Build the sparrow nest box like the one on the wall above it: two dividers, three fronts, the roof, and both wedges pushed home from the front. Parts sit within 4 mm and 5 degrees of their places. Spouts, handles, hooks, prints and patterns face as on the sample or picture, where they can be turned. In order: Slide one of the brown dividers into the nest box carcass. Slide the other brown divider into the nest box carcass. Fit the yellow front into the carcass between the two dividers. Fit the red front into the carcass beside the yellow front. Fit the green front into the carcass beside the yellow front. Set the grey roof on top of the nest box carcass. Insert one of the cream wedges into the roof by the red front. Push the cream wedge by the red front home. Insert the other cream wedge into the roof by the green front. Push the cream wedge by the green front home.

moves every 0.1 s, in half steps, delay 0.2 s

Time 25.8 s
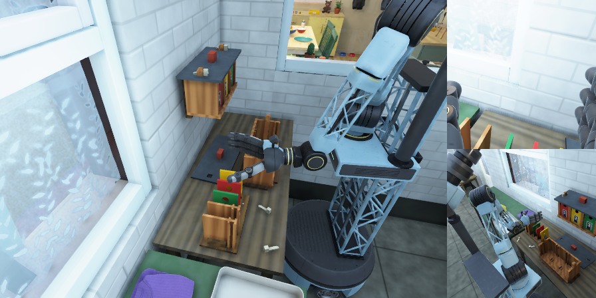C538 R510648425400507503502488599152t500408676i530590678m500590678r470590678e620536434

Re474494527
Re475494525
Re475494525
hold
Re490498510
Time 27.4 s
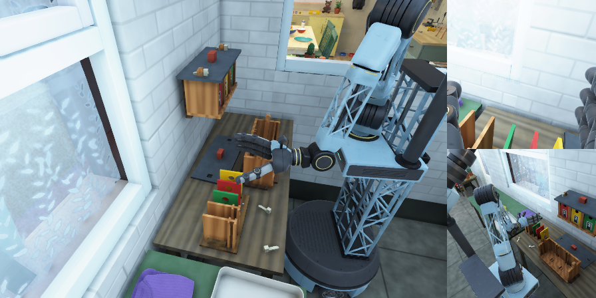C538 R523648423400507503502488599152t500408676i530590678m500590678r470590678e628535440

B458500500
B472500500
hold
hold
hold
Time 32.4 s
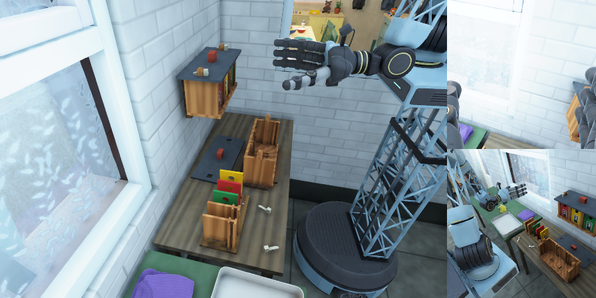C538 R543563421400507503502488599152t500408676i530590678m500590678r470590678e647448439

R502460501e499460497
R500462500e498460495
R500468500e494464490
R499474502e493472492
R499480502e497480496
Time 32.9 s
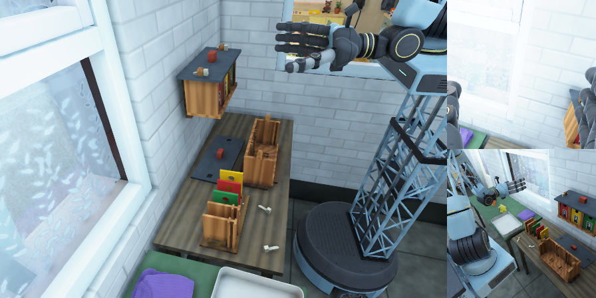C538 R544552421400507503502488599152t500408676i530590678m500590678r470590678e647437438

R500488500e500488500
hold
hold
R499498502
hold
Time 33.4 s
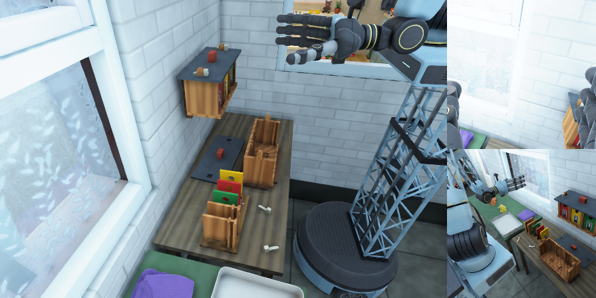C538 R543549421400507503502488599152t500408676i530590678m500590678r470590678e646435437

hold
R489518499498502495500t500501500i500499500m500499500r500499500
R477542496498506487500t500505500i500495500m500495500r500495500
R464570494497508480500t500508500i500492500m500492500r500492500
R458586493496510475500t500510500i500490500m500490500r500490500
R455594496495512472500t500510499i500490499m500490499r500490499
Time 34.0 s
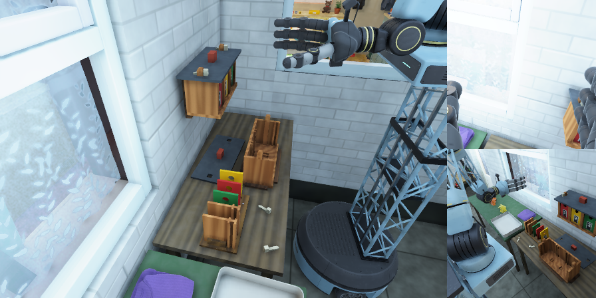C538 R540555421401513505504489599152t500411676i530586679m500586679r470586679e642438435

R452594496495512472500t500509499i500490499m500490499r500490499e453538474
R453596495495512472500t500507500i500490500m500490500r500490500e453542474
R455598494492510473500t500506500i500490500m500490500r500490500e450544479
R457598495492510473500t500506500i500489500m500489500r500489500
R456596497491510475500t500507500i500489500m500489500r500489500
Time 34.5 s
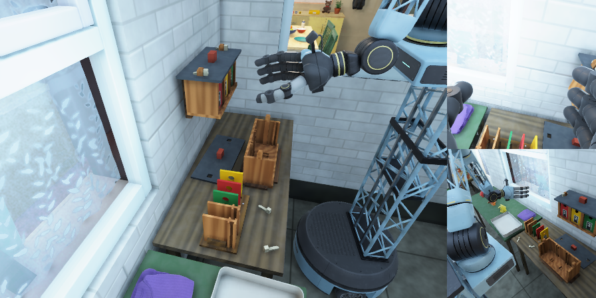C538 R528581419408536515513492599122t500424676i530570678m500570678r470570678e628450427

R455598496491510475500t500508499i500489500m500489500r500489500
R455598494491510475500t500509499i500488500m500488500r500488500
R459598491491508475500t500509500i500488500m500488500r500488500
R459598491491508475500t500509500i500488500m500488500r500488500e446560491
R459600491491506475500t500510500i500489500m500489500r500489500
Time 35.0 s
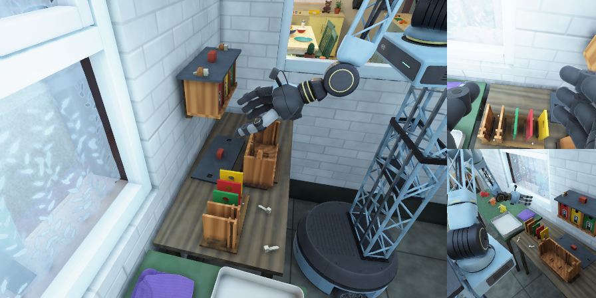C538 R516608418420557520522496597094t500435676i530553678m500553678r470553678e612465424

R461600488490506476500t500511500i500489500m500489500r500489500
R464600487491504475500t500511500i500488500m500488500r500488500
R465600485493502476500t500510500i500488500m500488500r500488500
R467600484493502476500t500511500i500488500m500488500r500488500
R471602482492502473500t500511500i500488500m500488500r500488500
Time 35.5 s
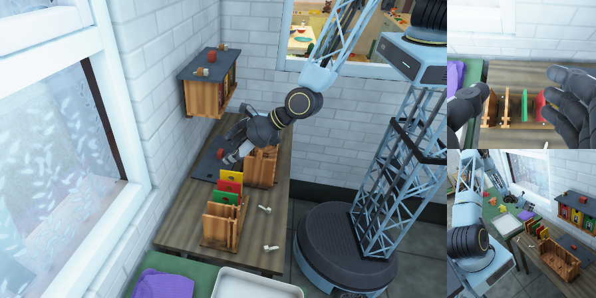C538 R506636415436575520527497596063t500449676i530536678m500536678r470536678e597484423

R472602480493500471500t500512500i500495500m500495500r500495500
R475604484495498472500t500512500i500495500m500495500r500495500
R483604489497498480500t500512500i500496500m500496500r500496500
R492598493497498489500t500512500i500497500m500497500r500497500e465590515
R501578494t500503499
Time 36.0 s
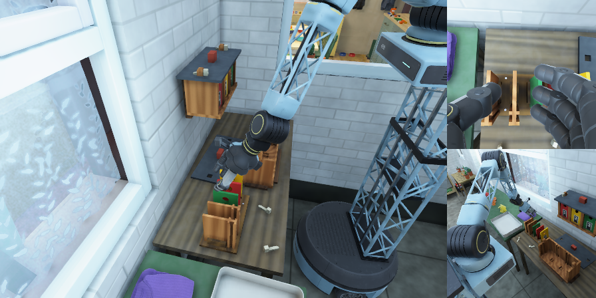C538 R499664410456588517528495596035t500465676i530524678m500524678r470524678e578508436

R501554498t500510496i500494498m500494498r500494498
R502528501t500502500i500499500m500499500r500499500
R501510503t500503501i500501500m500501500r500501500
Rt500501502
Rt500503500i500499500m500499500r500499500
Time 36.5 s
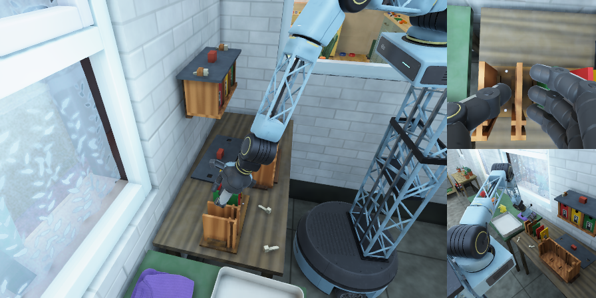C538 R498680409459590516527495596020t500475675i530519677m500519677r470519677e575520435

Rt500511496i500494498m500494498r500494498
Rt500502499i500499500m500499500r500499500
Rt500499501i500502501m500502501r500502501
R500498500
hold
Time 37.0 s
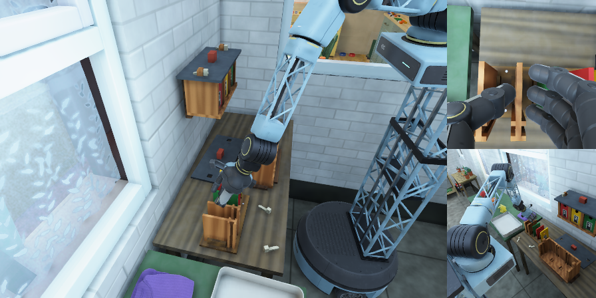C538 R498680409459590516527495596014t500480674i530518677m500518677r470518677e576519435

hold
hold
R504516500
R507536499
R507550499501500498500
R503552499
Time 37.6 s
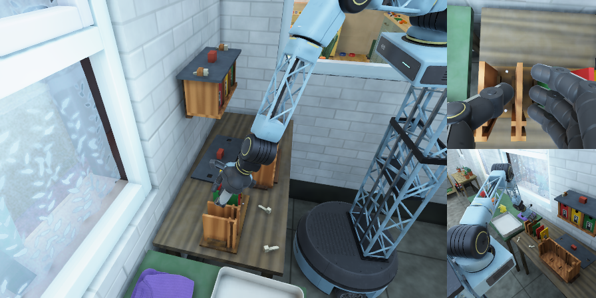C538 R499682409459590516527495596019t500477676i530520678m500520678r470520678e575522434

R501548503
R502538501
R500520500
R500506500
hold
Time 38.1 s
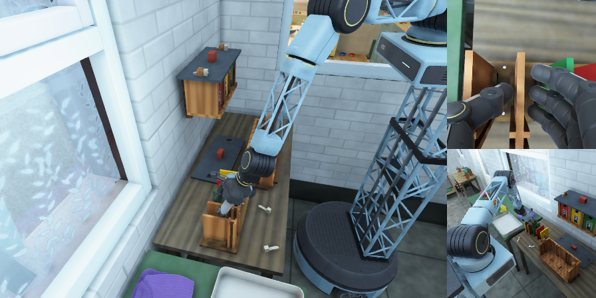C538 R499694409460590516527495596019t500477676i530520678m500520678r470520678e574532434

hold
Rt500504500i500496500m500496500r500496500
R500500500t500505500i500495500m500495500r500495500
Rt500505500i500495500m500495500r500495500
Rt500505500i500494500m500494500r500495500
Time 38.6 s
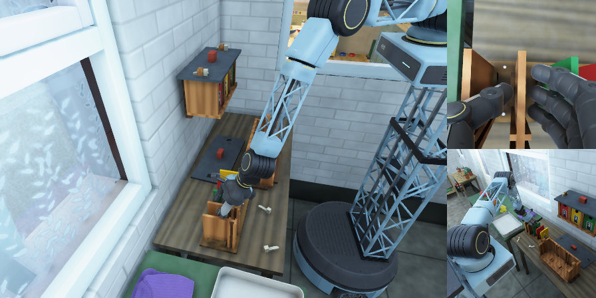C538 R499694409459590516527495596016t500479676i530519678m500519678r470519678e574532434

Rt500505500i500495500m500495500r500495500
Rt500505500i500494500m500494500r500494500
Rt500500499i500499500m500499500r500494500
Rt500510495i500495497m500494497r500495497
Rt500521490i500490495m500489495r500491495
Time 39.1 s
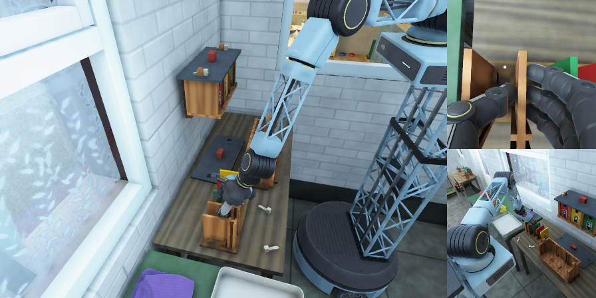C538 R499694409459590516527495596006t500483677i530513679m500513679r470513679e574532434

Rt500529485i500485493m500486493r500487493
R500486500
R500462500m500486494e506462497
R500430500t500526486
R502406501
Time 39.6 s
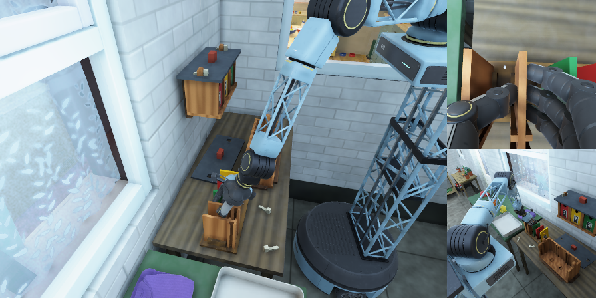C538 R499692409459590516527495596003t500485675i530512678m500512678r470511678e575529433

R501390503
R499386502
R500384500e514404528
R501384503
R506386510
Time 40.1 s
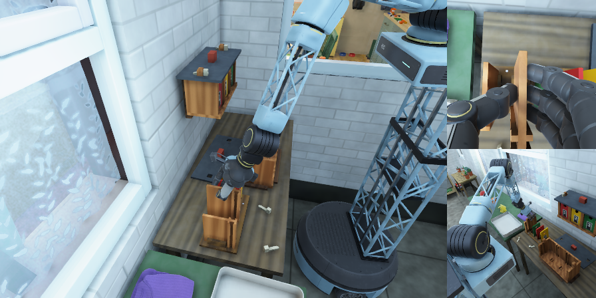C538 R499666409459590516527495596003t500485675i530512678m500512678r470512678e578505438

R512392525
R521416548
R535452578
R545482597e524444518
R547496606
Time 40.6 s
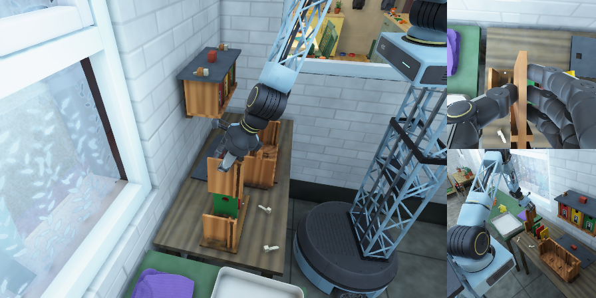C538 R503640416459590516527495596003t500485675i530512678m500512678r470512678e583482448

R548498604
R550500605
R545500600
R543500592
R540500586
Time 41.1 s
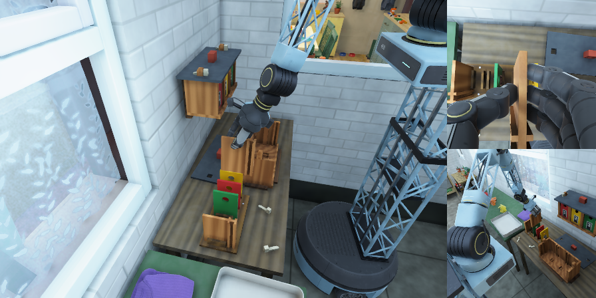C538 R515639443459590516526495596003t500485675i530512678m500512678r470512678e590471449

R541502591
R543500596e483482584
R545500597
R546500596
R546500598
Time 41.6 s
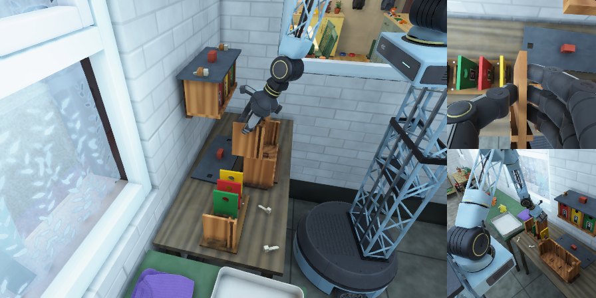C538 R527639468459590516527495596003t500485675i530512678m500512678r470512678e587466469

R546500603
R548500604
R548500604
R548500604
R548500604
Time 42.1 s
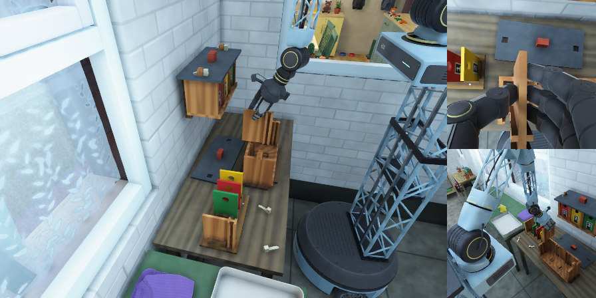C538 R539639494459590516527495596003t500485675i530512678m500512678r470512678e586463498

R548500604
R549500602
R542516589
R535538574
R523550549
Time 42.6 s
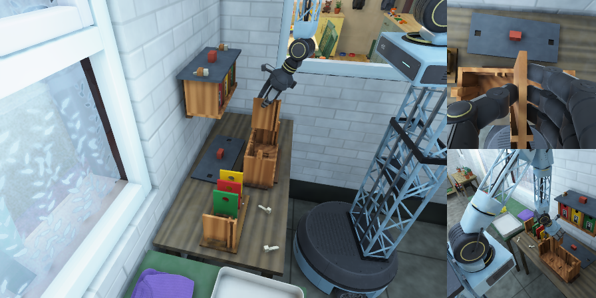C538 R552640521459590516527495596003t500485675i530512678m500512678r470512678e592464525

R511550526e477548529
R504534509e480534507
Re492514502
R502500501
hold
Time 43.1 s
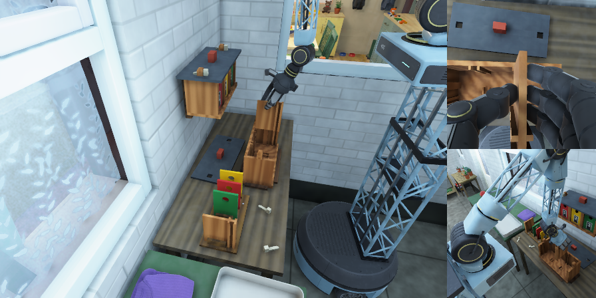C538 R556651530459590516527495596003t500485675i530512678m500512678r470512678e588474534

hold
hold
hold
R501500498
hold
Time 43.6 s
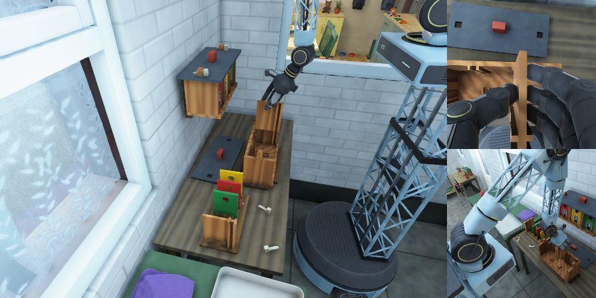C538 R556651531459590516527495596003t500485675i530512678m500512678r470512678e588474534

hold
hold
hold
R500508500505502498500
R501518498508502498500
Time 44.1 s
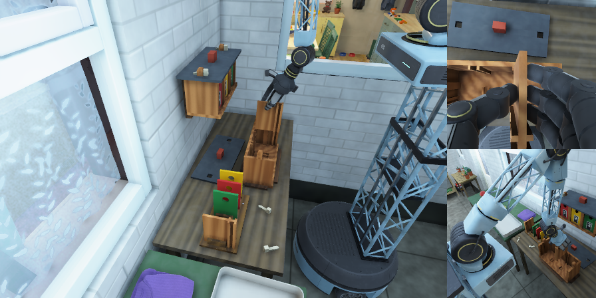C538 R556651530459590516527495596003t500485675i530512678m500512678r470512678e588474534

R502526496
R500530500
R501546503
R499562502501500503500
R496580498
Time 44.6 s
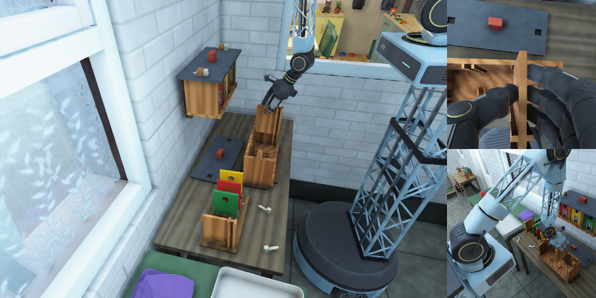C538 R557658531460590520528491596003t500485675i530512678m500512678r470512678e582482532

R496590500501500503500
R501590503
R502582501
R500570500
R500556500
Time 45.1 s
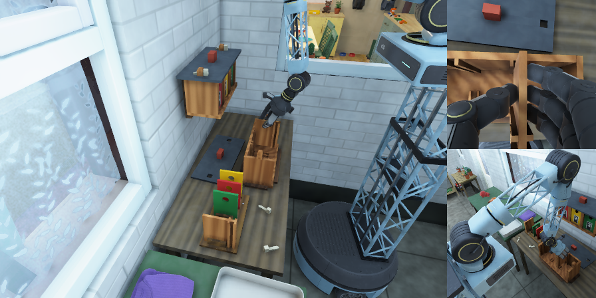C538 R556681531459589520528491596003t500485675i530512678m500512678r470512678e574506537

R500542500
R500532500
R500526500501500498500
R500520500499500497500e493514492
R501512498
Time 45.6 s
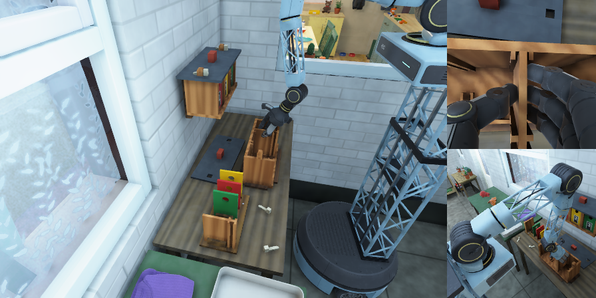C538 R556693531460589520528491596003t500485675i530512678m500512678r470512678e571518538

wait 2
Rt500513494i500493497m500492497r500493497
Rt500501500i500499500m500499500r500499500
Rt500499500i500501500m500501500r500501500
hold
Rt500500499i500501500m500501500r500501500
